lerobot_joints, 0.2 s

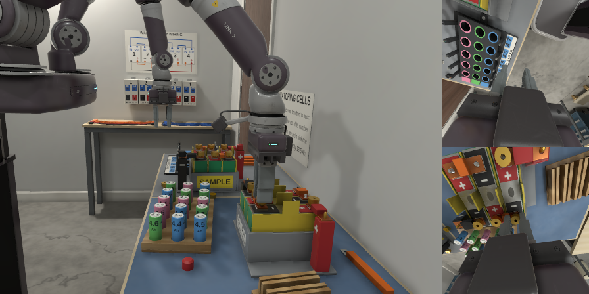R joints 17 55 23 60 0 41 -15, 540 -334 134, 0 0 -100, -4 -100 0, 19. L joints 17 15 43 110 0 12 -100, 337 269 179, 0 0 -100, -99 -12 0, 34. Torso joints 829. Base. Camera 364 -890 349, 16 96 -21, 99 -15 3
{"right_j1.pos": 16.9, "right_j2.pos": 55.5, "right_j3.pos": 23.2, "right_j4.pos": 60.1, "right_j5.pos": 0.1, "right_j6.pos": 40.9, "right_j7.pos": -14.6, "right_grip.pos": 21, "left_j1.pos": 16.5, "left_j2.pos": 14.9, "left_j3.pos": 43.1, "left_j4.pos": 109.8, "left_j5.pos": 0.5, "left_j6.pos": 11.9, "left_j7.pos": -100.1, "left_grip.pos": 36, "t1.pos": 829.0, "forward.pos": 0.0, "left.pos": 0.0, "turn_left.pos": 0.0}

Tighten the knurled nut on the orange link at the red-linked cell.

{"right_j1.pos": 16.9, "right_j2.pos": 55.3, "right_j3.pos": 23.3, "right_j4.pos": 60.3, "right_j5.pos": 0.0, "right_j6.pos": 40.8, "right_j7.pos": 13.5, "right_grip.pos": 0, "left_j1.pos": 16.5, "left_j2.pos": 14.9, "left_j3.pos": 43.2, "left_j4.pos": 109.8, "left_j5.pos": 0.5, "left_j6.pos": 11.8, "left_j7.pos": -100.2, "left_grip.pos": 36, "t1.pos": 829.0, "forward.pos": 0.1, "left.pos": -0.2, "turn_left.pos": 0.0}
